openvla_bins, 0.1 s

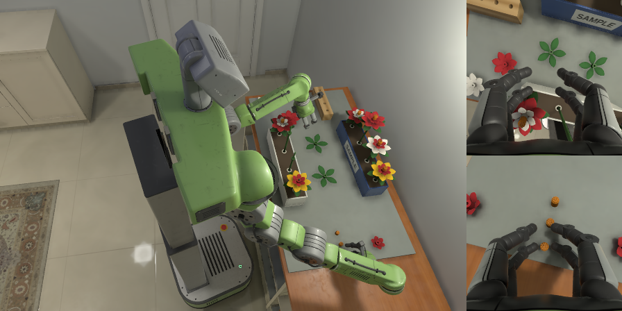R 449 387 1275, -26 -7 96, 92 -32 23, 21, tips 18 -19 146, 18 18 146, -18 19 146, -18 -19 146. L 324 -162 1410, 30 40 87, 36 80 -49, 40, tips 18 28 147, 18 -28 147, -18 -28 147, -18 28 147. Base. Camera 1314, 2 -53 -85

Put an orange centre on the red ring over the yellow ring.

128 128 128 128 128 128 29 128 131 129 128 126 129 128 126 129 128 130 129 128 128 128 128 128 128 79 128 128 128 128 128 128 128 128 128 128 128 128 128 128 128
